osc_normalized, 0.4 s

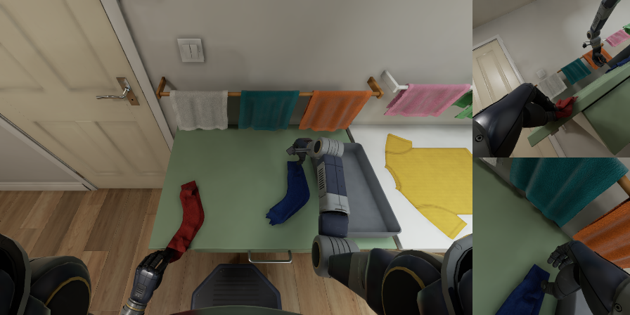R 579 -262 878, 0 0 -100, 100 5 0, 37, tips 15 21 124, 21 73 125, 4 73 125, -13 73 122, -28 76 109. L 207 236 812, 81 -29 -51, -48 17 -86, 0, tips 15 -41 126, 23 -52 126, 6 -50 127, -13 -47 122, -28 -49 109. Base. Head 0 55. Camera 104 0 1559, 57 0 -82, 0 -100 0

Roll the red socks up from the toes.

[0.000, 0.000, 0.000, 0.000, 0.000, 0.000, 0.23, 0.000, 0.000, 0.000, 0.000, 0.000, 0.000, 0.000, 0.000, 0.000, 0.000, 0.000, 0.000, 0.000, 0.000, 0.000, 0.005, -0.014, 0.026, 0.046, 0.121, -0.021, 0.99, 0.000, 0.000, 0.000, 0.000, 0.000, 0.000, 0.000, 0.000, 0.000, 0.000, 0.000, 0.000, 0.000, 0.000, 0.000, 0.000, 0.000, 0.000, 0.000, 0.000]
